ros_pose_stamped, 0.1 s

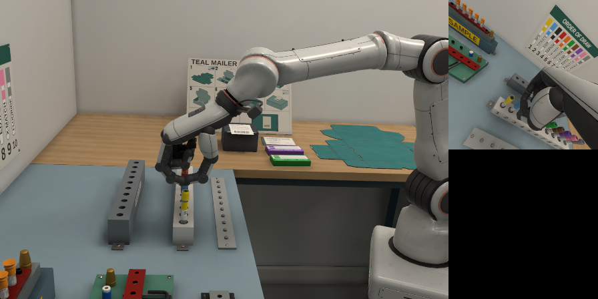R 615 365 115, 5 1 -100, 92 39 5, 0, tips 24 60 153, 27 73 155, 9 62 98, -14 57 88, -30 57 79. Camera 268 1184 514, 29 -90 -33, -95 -32 6
pose: {position: {x: 0.6147, y: 0.3649, z: 0.1149}, orientation: {x: 0.554, y: 0.832, z: 0.019, w: 0.015}}
gripper: {position: 0.0000}
thumb: {thumb_x: 0.0241, thumb_y: 0.0595, thumb_z: 0.1527}
index: {index_x: 0.0268, index_y: 0.0734, index_z: 0.1553}
middle: {middle_x: 0.0093, middle_y: 0.0620, middle_z: 0.0985}
ring: {ring_x: -0.0142, ring_y: 0.0569, ring_z: 0.0880}
little: {little_x: -0.0300, little_y: 0.0567, little_z: 0.0790}

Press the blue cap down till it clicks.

pose: {position: {x: 0.6128, y: 0.3632, z: 0.0954}, orientation: {x: 0.554, y: 0.832, z: 0.019, w: 0.015}}
thumb: {thumb_x: 0.0281, thumb_y: 0.0795, thumb_z: 0.1407}
index: {index_x: 0.0318, index_y: 0.0534, index_z: 0.1423}
middle: {middle_x: 0.0093, middle_y: 0.0620, middle_z: 0.0945}
ring: {ring_x: -0.0142, ring_y: 0.0579, ring_z: 0.0840}
little: {little_x: -0.0300, little_y: 0.0577, little_z: 0.0760}
